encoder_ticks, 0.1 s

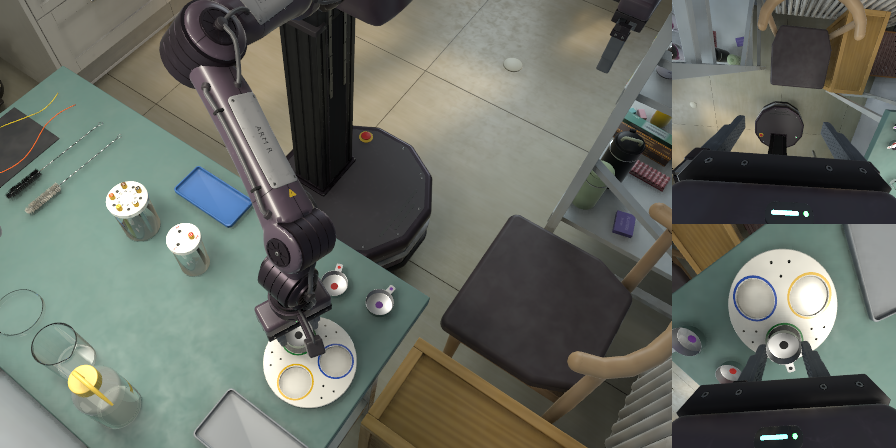R joints -9 107 -25 79 -59 23 107, 334 -653 894, 0 0 -100, -41 -91 0, 49. L joints 131 -3 -119 64 -84 49 149, 532 -7 1146, 0 0 -100, 0 -100 0, 110. Torso joints 721. Camera 603 -897 1853, -30 41 -86, 81 59 -1
1950,3269,1765,2945,1373,2307,3264,49,3538,2016,699,2781,1095,2608,3746,110,721

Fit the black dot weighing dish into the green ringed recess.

1933,3257,1776,2937,1378,2300,3261,46,3538,2016,699,2781,1095,2608,3746,110,721
